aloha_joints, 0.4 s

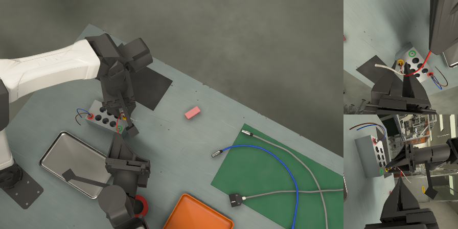R joints 66 20 141 -63 123 94, 307 120 113, 83 54 -11, 9 6 99, 0. L joints 17 19 95 66 90 70, 372 160 65, 0 0 -100, -80 61 0, 22. Camera 198 -151 962, 27 23 -94, 64 -77 0
[0.301, 0.332, 1.660, 1.148, 1.573, 1.220, 0.30, 1.155, 0.343, 2.466, -1.106, 2.148, 1.642, 0.00]

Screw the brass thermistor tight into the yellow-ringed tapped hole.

[0.295, 0.235, 1.788, 1.121, 1.570, 1.853, 0.12, 1.155, 0.343, 2.466, -1.106, 2.148, 1.642, 0.00]
